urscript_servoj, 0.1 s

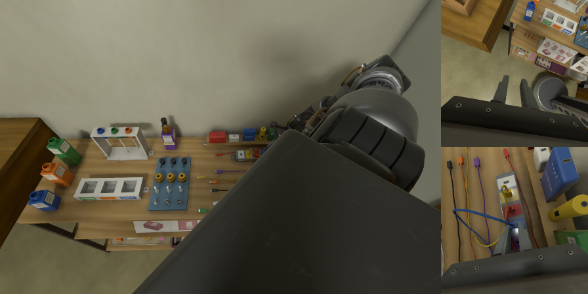R joints 8 80 -71 76 -5 24 47, 297 -612 61, 37 34 -87, 68 -73 0, 16. L joints 76 89 -77 105 -61 11 71, 454 534 357, 40 -30 -87, -60 -80 0, 25. Torso joints 906. Base. Head -48 53. Camera 100 -55 813, 40 -45 -80, -74 -67 0
servoj([0.1315, 1.3977, -1.2312, 1.3287, -0.0907, 0.4207, 0.8256]) # right
rq_move(218) # right
servoj([1.3289, 1.5605, -1.3421, 1.8282, -1.0704, 0.1838, 1.2341]) # left
rq_move(198) # left
set_torso([0.906])
set_base([0.000, 0.000, 0.0000])
set_head([-0.8367, 0.9269])

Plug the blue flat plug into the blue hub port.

servoj([0.1318, 1.3808, -1.2326, 1.3045, -0.0917, 0.4275, 0.8187]) # right
rq_move(255) # right
servoj([1.3295, 1.5598, -1.3415, 1.8297, -1.0716, 0.1825, 1.2359]) # left
set_base([0.000, 0.000, 0.0001])
set_head([-0.8355, 0.9268])
